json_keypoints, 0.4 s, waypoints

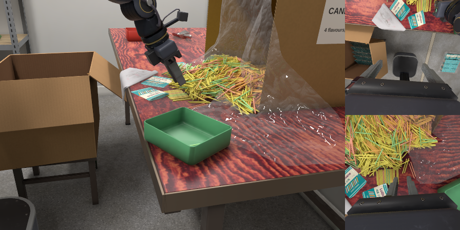R 725 -81 74, 50 5 -87, 16 -99 3, 24. L 482 88 312, 0 0 -100, 0 -100 0, 110. Camera 510 -852 327, 23 88 -41, 97 -24 3
{"right": {"points": [665.6, -87.7, 178.0, 721.7, -59.6, 73.5, 728.6, -102.7, 74.7]}, "left": {"points": [482.5, 87.8, 432.2, 482.2, 22.9, 312.1, 482.2, 152.9, 312.2]}}

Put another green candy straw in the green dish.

{"right": {"points": [672.5, -47.6, 135.6, 728.7, -20.7, 30.7, 735.9, -63.8, 32.7]}, "left": {"points": [482.3, 88.0, 432.1, 482.2, 23.1, 312.1, 482.2, 153.1, 312.1]}}
